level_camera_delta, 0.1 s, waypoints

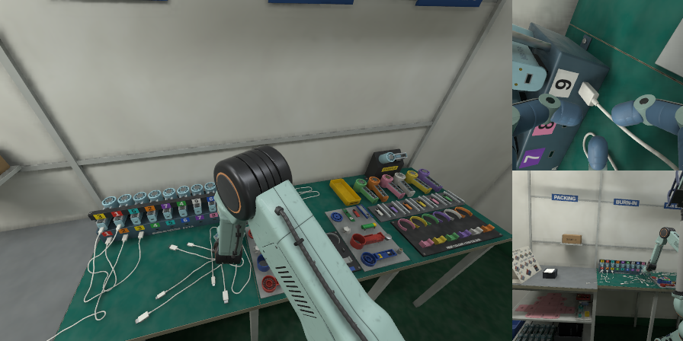R -114 683 539, -13 56 82, 6 83 -56, 28, tips 0 -23 133, 19 11 133, -19 11 133. Base. Camera 731, 0 59 81, 100 0 0

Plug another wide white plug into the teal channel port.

R498483486500500500499t500500500i500500500m500500500 B500500500
